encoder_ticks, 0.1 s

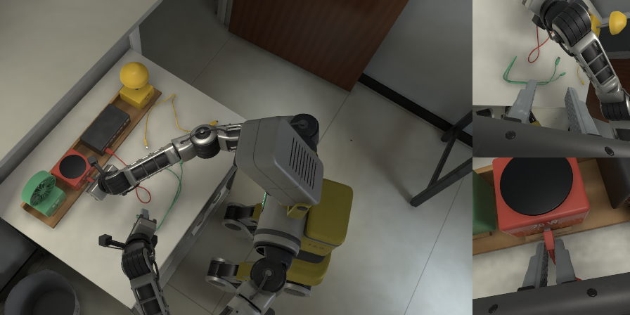R joints 74 -13 -82 34 -141 69 -110, 649 26 36, 55 -15 -82, -26 -97 0, 11. L joints 79 67 -61 117 -70 66 -138, 424 157 256, 26 -66 -70, -21 -75 63, 40. Torso joints 330. Base. Camera 214 473 1516, 0 -42 -91, -96 -27 12
2888,1902,1117,2433,443,2829,795,11,2950,2815,1353,3384,1250,2797,480,40,330,0,0,2048

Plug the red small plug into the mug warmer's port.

2890,1891,1119,2401,444,2814,781,0,2950,2814,1353,3382,1250,2797,480,40,330,0,0,2048
